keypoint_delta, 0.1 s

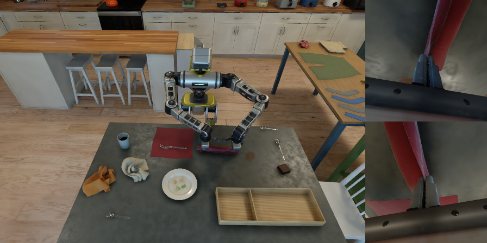R 140 1152 974, 1 99 17, -7 17 -98, 2. L 340 1149 956, 1 99 16, 6 -16 98, 2. Base. Camera 1210, -1 68 73, 100 1 0

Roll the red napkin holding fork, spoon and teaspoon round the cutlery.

R500508495500499506499501497 L500509496500499506499501497 B500500500
